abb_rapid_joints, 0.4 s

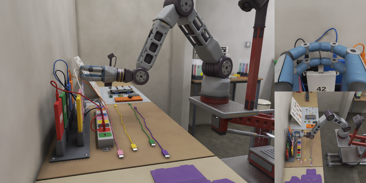R joints -17 41 111 18 -69 81, 1053 150 221, 99 0 11, -1 -100 1, 0, tips 19 -5 131, 18 5 131, -18 8 130, -18 -7 130. Torso joints 336. Base. Camera 1008 977 310, -23 -95 -21, -97 23 0
MoveAbsJ [-16.9,41.2,111.0,18.2,-69.5,81.1], vmax, fine, tool0;
g_MoveTo 0.0;
Set_thumb [19.0,-5.3,131.3];
Set_index [18.4,4.7,131.1];
Set_middle [-18.4,7.5,130.2];
Set_ring [-18.4,-7.4,130.2];
Set_torso [335.8];
Set_base [0.0,0.0,0.0];

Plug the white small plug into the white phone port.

MoveAbsJ [-16.9,42.1,111.0,18.2,-70.2,81.3], vmax, fine, tool0;
Set_thumb [18.9,5.5,124.3];
Set_index [18.4,-11.3,120.1];
Set_middle [-18.4,-6.4,121.3];
Set_ring [-18.4,5.5,121.7];
